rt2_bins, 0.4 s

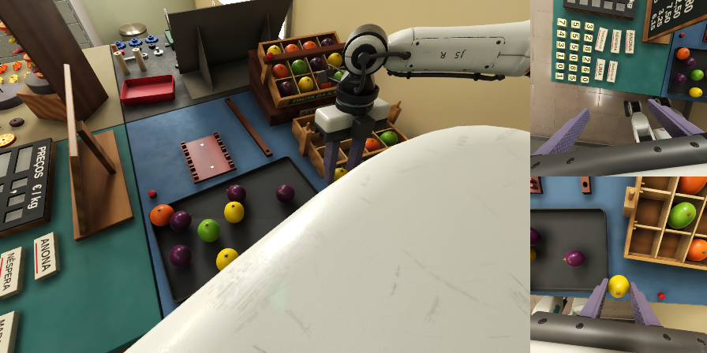R 268 -403 83, -16 7 -98, -37 -93 -1, 44. L 364 249 279, 0 0 -100, 0 -100 0, 128. Base. Head -42 52. Camera 126 -50 515, 46 -41 -79, -67 -74 0

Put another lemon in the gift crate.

0 154 58 147 128 128 128 171 128 128 128 128 128 128 0 128 128 128 128 128
